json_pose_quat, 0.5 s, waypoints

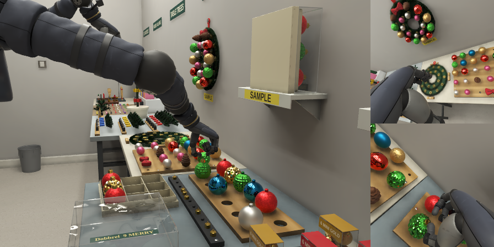R 656 -245 70, 0 0 -100, 96 -29 0, 7, tips 17 31 107, 18 63 108, 6 43 74, -10 41 66, -22 40 59. L 559 170 427, 0 0 -100, -100 0 0, 96, tips 15 12 123, 21 -106 124, 4 -106 125, -13 -107 122, -28 -104 102. Base. Camera -111 -965 377, 68 72 -18, 73 -69 0
{"right": {"position": [0.656, -0.245, 0.070], "rotation": [0.002, 0.804, 0.594, 0.000], "gripper": 0.007, "thumb": [0.017, 0.031, 0.107], "index": [0.018, 0.063, 0.108], "middle": [0.006, 0.043, 0.074], "ring": [-0.010, 0.041, 0.066], "little": [-0.022, 0.040, 0.059]}, "left": {"position": [0.559, 0.170, 0.427], "rotation": [0.001, 0.707, -0.707, -0.001], "gripper": 0.096, "thumb": [0.015, 0.012, 0.123], "index": [0.021, -0.106, 0.124], "middle": [0.004, -0.106, 0.125], "ring": [-0.013, -0.107, 0.122], "little": [-0.028, -0.104, 0.102]}, "base": [0.000, 0.000, 0.000]}

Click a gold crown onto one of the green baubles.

{"right": {"rotation": [0.002, 0.803, 0.596, -0.001], "gripper": 0.000, "thumb": [0.017, 0.036, 0.107], "index": [0.019, 0.055, 0.108], "ring": [-0.010, 0.041, 0.065]}}
